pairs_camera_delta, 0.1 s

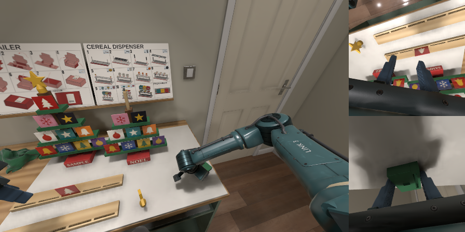R 133 272 581, 45 51 74, -62 -42 66, 49. L -380 188 280, 6 71 70, -96 -14 23, 42. Base. Head -14 32. Camera 567, 0 -85 -53

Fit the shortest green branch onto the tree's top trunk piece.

R: position x=+0 y=-4 z=-3 rotation rx=+0.0 ry=-0.6 rz=-0.4 grip=-10 | base forward=+0 left=+0 turn_left=+0.0
